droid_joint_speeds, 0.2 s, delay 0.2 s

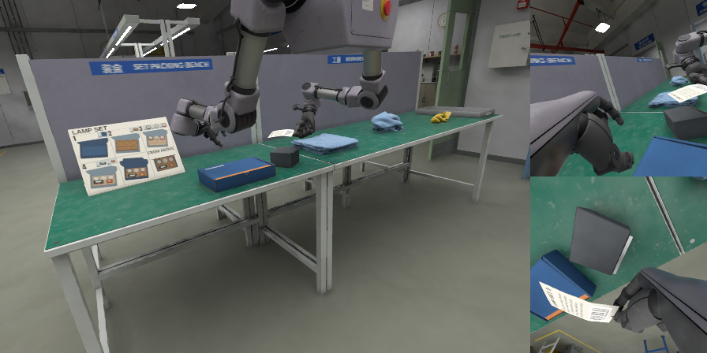R joints 5 33 94 78 -105 101, 389 -282 166, -12 98 -16, -16 -17 -97, 0, tips 11 46 122, 20 47 124, 5 45 63, -12 43 56, -28 40 51. L joints 27 -7 69 61 -72 -54, 582 -11 176, -3 -62 -79, -55 66 -50, 29, tips 15 -16 124, 23 -76 125, 5 -44 74, -11 -40 66, -27 -37 60. Torso joints 588. Base. Camera -409 691 410, 68 -65 -33, -71 -70 -7

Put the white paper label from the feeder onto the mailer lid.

[0.15, -0.54, 0.03, -0.44, 0.16, 0.71, 1.00, 0.000, 0.013, -0.004, 0.000, -0.012, -0.009, 0.000, 0.000, 0.000, 0.000, 0.000, 0.000, 0.000, 0.000, 0.000, -0.01, 0.00, 0.01, 0.00, 0.00, 0.00, 0.70, 0.000, 0.000, 0.000, 0.000, 0.000, 0.000, 0.000, 0.000, 0.000, 0.000, 0.000, 0.000, 0.000, 0.000, 0.000, 0.000, 0.000, 0.000, 0.00]
